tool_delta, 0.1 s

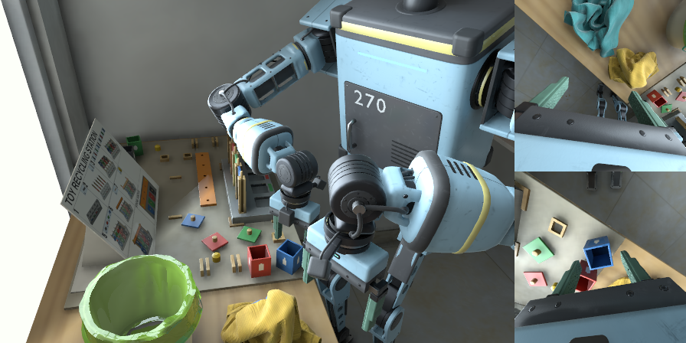R 91 673 744, 0 100 0, 81 0 -59, 72. L 129 503 424, 0 100 0, -65 0 76, 110. Base. Camera 771, 0 54 84, 100 -1 0

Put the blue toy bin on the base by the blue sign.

R500499503 L500500500 B500500500
